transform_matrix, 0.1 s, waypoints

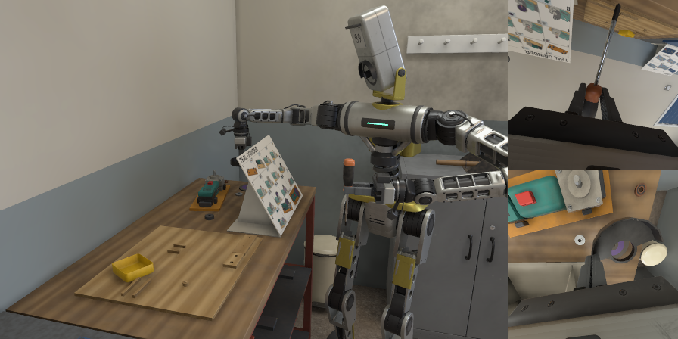R 147 -588 137, 0 0 -100, -82 -57 0, 1. L 409 46 215, 50 -87 0, 87 50 -1, 26. Base. Camera 1433 539 584, -74 -61 -27, -63 77 -1
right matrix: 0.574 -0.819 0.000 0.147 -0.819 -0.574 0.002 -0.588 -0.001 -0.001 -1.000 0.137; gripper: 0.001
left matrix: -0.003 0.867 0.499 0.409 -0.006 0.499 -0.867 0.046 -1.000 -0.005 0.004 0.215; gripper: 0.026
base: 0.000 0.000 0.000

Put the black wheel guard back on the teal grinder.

right matrix: 0.981 -0.195 -0.007 0.170 -0.195 -0.981 -0.006 -0.615 -0.006 0.007 -1.000 0.144; gripper: 0.000
left matrix: -0.003 0.866 0.501 0.409 -0.002 0.501 -0.866 0.046 -1.000 -0.004 0.000 0.216; gripper: 0.001
